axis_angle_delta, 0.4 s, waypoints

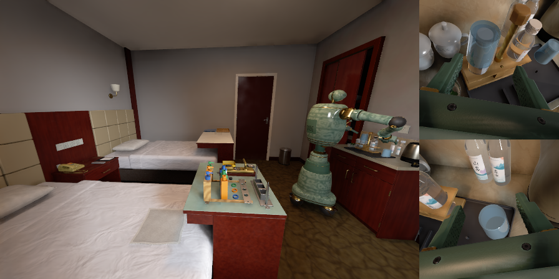R 503 -253 963, 76 32 -56, 39 -92 1, 73. L 467 81 1013, 72 -47 -51, -55 -83 0, 71. Base. Camera -1314 -1737 1342, -4 97 -23, 100 4 -1

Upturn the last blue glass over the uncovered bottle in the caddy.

right position: -0.1 0.6 -5.6; rotation: -0.06 0.29 -0.95 3.1
left position: -3.9 1.3 0.4; rotation: -0.58 -0.71 0.40 3.4
